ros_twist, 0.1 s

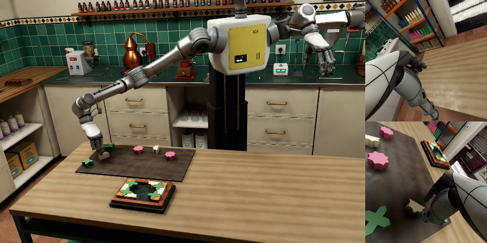R 133 -833 897, 0 0 -100, 97 23 0, 15, tips 15 28 135, 16 74 135, 7 46 80, -11 44 71. L 565 46 1263, 0 0 -100, -100 0 0, 104, tips 9 10 133, 25 -112 135, 6 -113 135, -11 -113 131. Base. Camera 1588 -875 1631, -87 29 -40, 34 94 -7

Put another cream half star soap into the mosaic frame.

right_twist: {linear: {x: -0.002, y: 0.000, z: -0.039}, angular: {x: 0.00, y: 0.00, z: 0.00}}
right_gripper: {position: 0.015}
right_thumb: {thumb_x: 0.000, thumb_y: 0.000, thumb_z: 0.000}
right_index: {index_x: 0.000, index_y: 0.000, index_z: 0.000}
right_middle: {middle_x: 0.000, middle_y: 0.000, middle_z: 0.000}
right_ring: {ring_x: 0.000, ring_y: 0.000, ring_z: 0.000}
left_twist: {linear: {x: 0.000, y: 0.000, z: 0.000}, angular: {x: 0.00, y: 0.00, z: 0.00}}
left_gripper: {position: 0.104}
left_thumb: {thumb_x: 0.000, thumb_y: 0.000, thumb_z: 0.000}
left_index: {index_x: 0.000, index_y: 0.000, index_z: 0.000}
left_middle: {middle_x: 0.000, middle_y: 0.000, middle_z: 0.000}
left_ring: {ring_x: 0.000, ring_y: 0.000, ring_z: 0.000}
cmd_vel: {linear: {x: 0.000, y: 0.000}, angular: {z: 0.00}}
